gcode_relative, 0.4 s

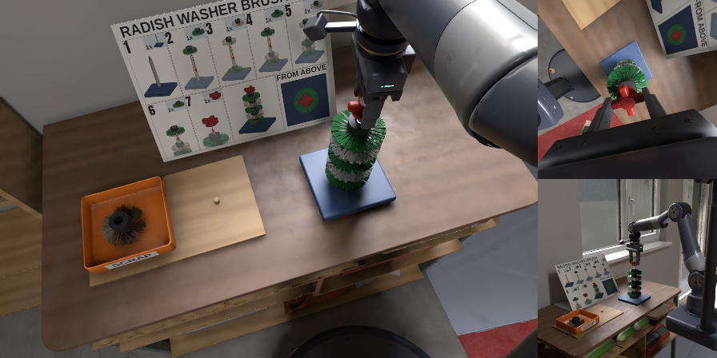R 539 -1 256, 1 -1 -100, 100 -8 1, 53. Base. Camera 191 171 718, 47 -1 -88, -14 -99 -6

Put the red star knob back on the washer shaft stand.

G91 G1 X-0.5 Y0.6 Z-2.2 A0.0 B0.0 C0.0 S39.9
